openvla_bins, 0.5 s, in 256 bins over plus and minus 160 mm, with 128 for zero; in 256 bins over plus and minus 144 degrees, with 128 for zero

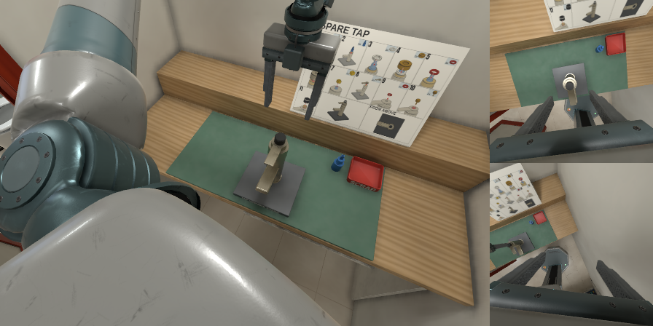R 416 -110 4, 12 61 78, 54 62 -57, 128. L 102 -133 532, 1 57 82, 90 36 -26, 90. Base. Head 44 56. Camera 718, 0 -56 -83

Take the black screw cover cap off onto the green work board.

128 128 128 128 128 128 255 121 142 157 128 127 127 179 128 128 128 128 128
